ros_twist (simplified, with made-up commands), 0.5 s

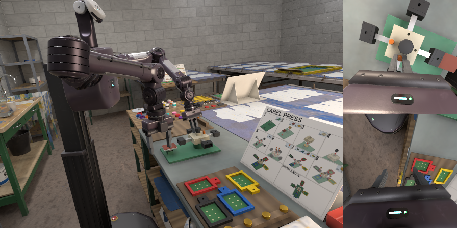R 353 -290 211, 0 0 -100, 82 57 0, 70. L 525 121 103, 15 -22 -96, -84 -55 0, 13. Base. Camera 429 -1051 575, -3 96 -29, 100 0 -9

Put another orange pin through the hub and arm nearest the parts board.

right_twist: {linear: {x: 0.000, y: 0.000, z: 0.000}, angular: {x: 0.00, y: 0.00, z: 0.00}}
right_gripper: {position: 0.070}
left_twist: {linear: {x: 0.000, y: 0.000, z: 0.001}, angular: {x: 0.00, y: 0.00, z: 0.00}}
left_gripper: {position: 0.027}
cmd_vel: {linear: {x: 0.000, y: 0.000}, angular: {z: 0.000}}
